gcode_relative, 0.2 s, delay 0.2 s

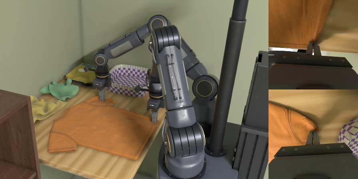R 567 -214 15, 1 0 -100, 0 -100 0, 2. L 264 -135 14, 0 0 -100, 0 -100 0, 5. Base. Camera -86 1117 866, 30 -83 -48, -93 -36 3

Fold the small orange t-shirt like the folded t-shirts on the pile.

T1 G91 G1 X0.1 Y2.2 Z10.9 A-1.3 B0.6 C0.4 S0.9
T2 G91 G1 X0.6 Y1.6 Z3.8 A-2.2 B0.0 C-0.5 S7.1
